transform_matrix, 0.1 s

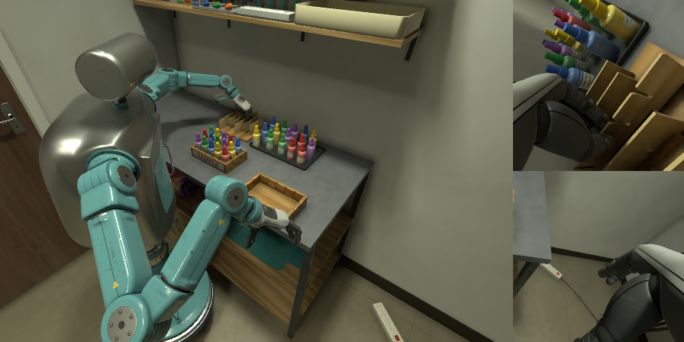R 439 -348 187, 0 0 -100, 100 0 0, 96, tips 15 -12 123, 21 106 124, 4 106 125. L 513 557 63, 21 21 -96, -72 70 0, 0, tips 15 -40 124, 24 -54 125, 6 -54 125. Base. Camera 319 -758 752, 15 77 -62, 98 -18 1
right matrix: -0.001 1.000 0.002 0.439 1.000 0.001 0.001 -0.348 0.001 0.002 -1.000 0.187; gripper: 0.096; thumb: 0.015 -0.012 0.123; index: 0.021 0.106 0.124; middle: 0.004 0.106 0.125
left matrix: -0.665 -0.718 0.207 0.513 -0.686 0.697 0.211 0.557 -0.295 -0.002 -0.955 0.063; gripper: 0.000; thumb: 0.015 -0.040 0.124; index: 0.024 -0.054 0.125; middle: 0.006 -0.054 0.125
base: 0.000 0.000 0.000

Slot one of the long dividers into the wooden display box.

left matrix: -0.665 -0.718 0.207 0.513 -0.686 0.696 0.211 0.557 -0.295 -0.001 -0.955 0.062; thumb: 0.017 -0.053 0.119; index: 0.023 -0.048 0.123; middle: 0.006 -0.049 0.122
